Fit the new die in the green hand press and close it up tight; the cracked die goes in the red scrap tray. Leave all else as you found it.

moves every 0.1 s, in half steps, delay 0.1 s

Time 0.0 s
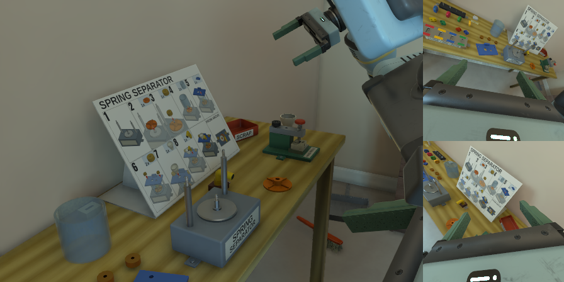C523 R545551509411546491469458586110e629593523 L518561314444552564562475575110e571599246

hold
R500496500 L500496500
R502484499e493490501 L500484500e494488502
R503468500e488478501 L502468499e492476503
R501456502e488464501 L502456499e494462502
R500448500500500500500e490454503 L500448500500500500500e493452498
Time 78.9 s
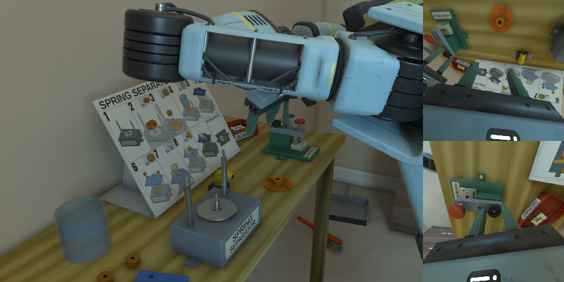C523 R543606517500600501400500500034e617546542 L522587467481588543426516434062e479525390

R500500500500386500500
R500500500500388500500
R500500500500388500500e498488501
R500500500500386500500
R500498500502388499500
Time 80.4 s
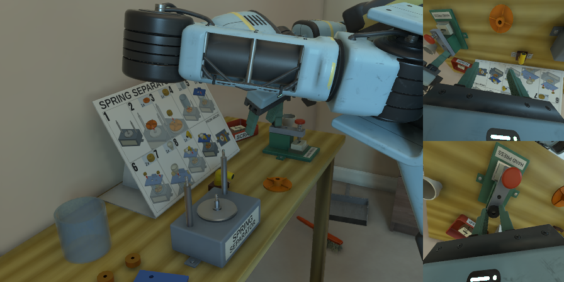C523 R543606517500600500490500401024e617544543 L522587467481588543426516434062e479525390

R500502500500612500500e499500498
R500502500500612500493
R501502502499612498504
R501502502499614498500
R501502502499614498500
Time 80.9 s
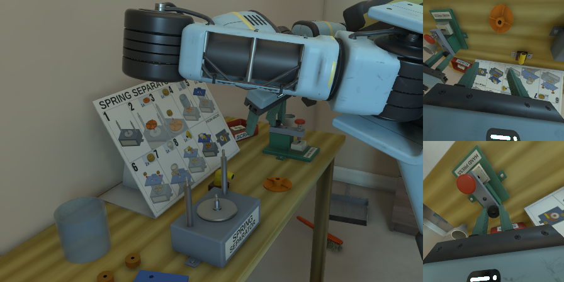C523 R543606517500600501409501459024e616545542 L522587467481588543426516434062e479525390

R501502502497614500500
R503502500497614500500
R504502502497614500500e504500502
R504502502497614500500
R504502502497614500500
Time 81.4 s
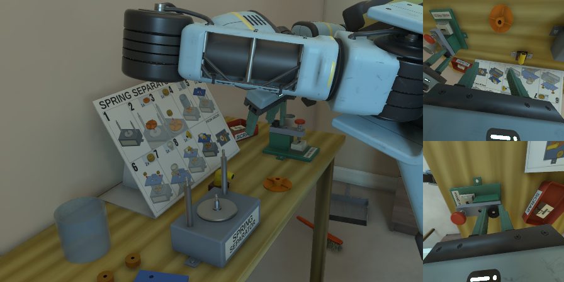C523 R543606517501600500419500558024e616546542 L522587467481588543426516434062e479525390

R504502502497612500500
R506502501497612500500
R506502501497614500500
R506502501498612501500
R506502501498612501500
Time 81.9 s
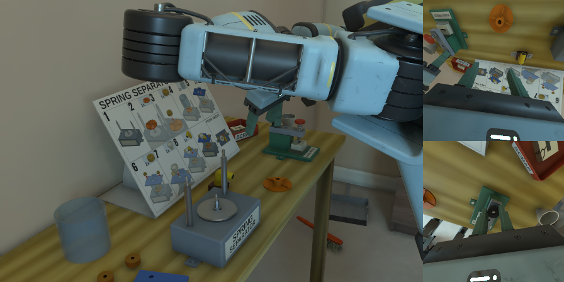C523 R543606517500600500510500600024e616548542 L522587467481588543426516434062e479525390

R504502499497612500500e504506502
R504502499497612500500
R506502498498614501500
R506502498498614501500
R506502498498612501500
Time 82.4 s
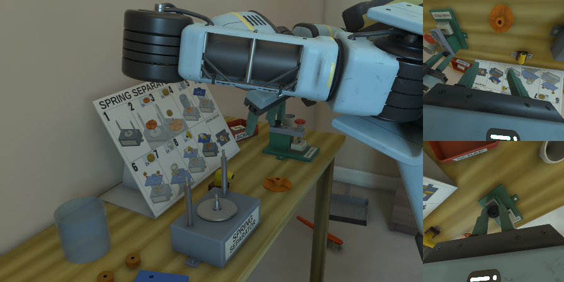C523 R543606517500600500591500541024e617550542 L522587467481588543426516434062e479525390

R504502499498612501500
R503502498498614501500e506506501
R503502498498612501500
R503502498498612501500
R503502498498608501500
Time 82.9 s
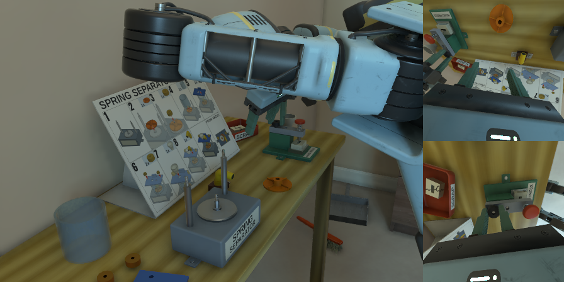C523 R543606517501600500582500443024e617552542 L522587467481588543426516434062e479525390

R503502498500572503500
R502502499500528503500
hold
hold
R502502499500452500510
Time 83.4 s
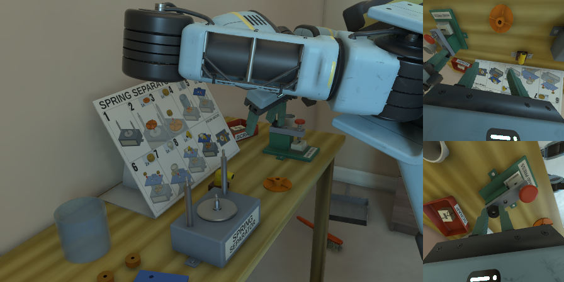C523 R543606517500600500559500419024e617553541 L522587467481588543426516434062e479525390

R502502499500406500500
R500500500498388501500
R500500500498388501500
R500500500501386502500e501486504
R500500500501386502500
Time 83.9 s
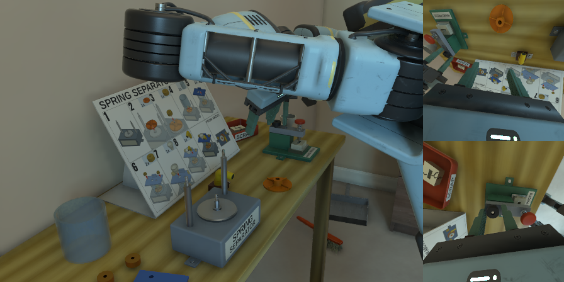C523 R544606517500600500600500502034e617551542 L522587467481588543426516434062e479525390

R500498500500388500500
R500500500500388500500
R500500500500388500500
R500500500500386500500
R500500500500388500500
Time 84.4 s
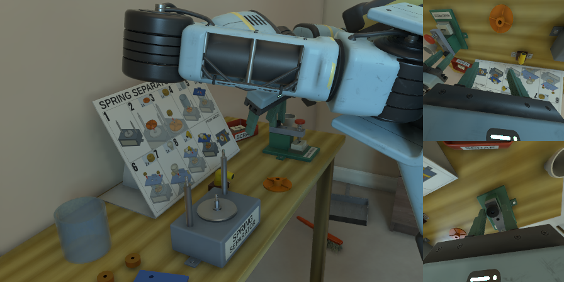C523 R544606517501600500548500588034e617549542 L522587467481588543426516434062e479525390

R500500500500388500500
R500500500500388500500e497486500
R500500500500388500500
R500500500501386502500
R500500500500386500500
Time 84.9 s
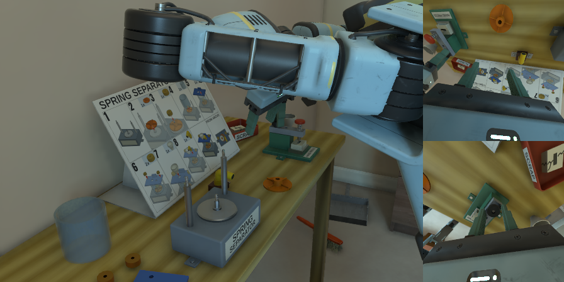C523 R544606517501600500448500586034e617547542 L522587467481588543426516434062e479525390

R498500501500388500500
R500500500500388500500
R500500500500388500500
R500498500500388500500
R500500500500386500500
